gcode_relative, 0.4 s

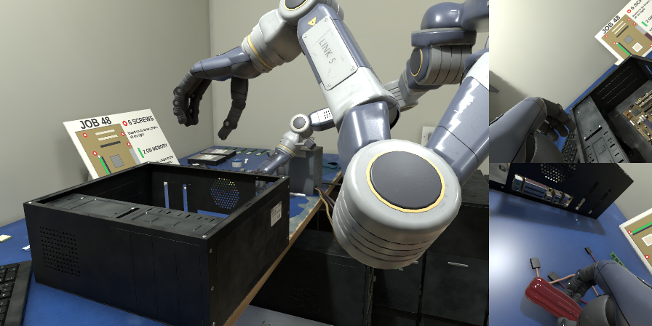R 483 -409 26, -1 1 -100, 84 54 0, 23, tips 15 29 124, 24 68 125, 7 66 124, -10 43 56, -22 42 51. L 522 134 325, 33 -1 -95, -90 29 -31, 47, tips 15 -16 124, 21 -78 125, 4 -77 126, -13 -78 122, -28 -80 109. Base. Camera 341 743 411, 19 -95 -24, -98 -19 -2

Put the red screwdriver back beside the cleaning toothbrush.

T1 G91 G1 X-0.3 Y-0.1 Z-4.3 A0.0 B0.0 C0.0 S7.4
T1 M100 (thumb) 1.0 -0.7 0.5
T2 G91 G1 X0.0 Y4.8 Z1.1 A0.0 B-0.9 C1.6 S47.1
